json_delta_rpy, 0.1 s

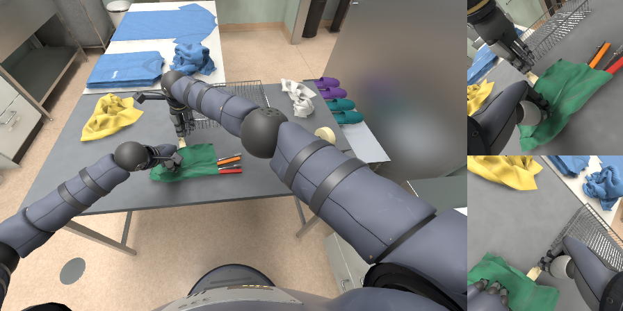R 625 136 900, -36 -1 -93, 92 19 -36, 0, tips 13 48 124, 22 49 125, 3 47 126, -13 47 122, -28 49 109. L 504 155 858, -7 -8 -99, -98 20 5, 0, tips 15 -41 125, 22 -52 126, 3 -47 125, -12 -47 121, -27 -49 109. Base. Head -6 54. Camera 123 -7 1438, 58 -6 -81, -10 -99 0

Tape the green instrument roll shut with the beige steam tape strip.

{"right": {"grip": 0.01}, "left": {"position": {"x": -1.9, "y": -0.6, "z": 6.8}}}
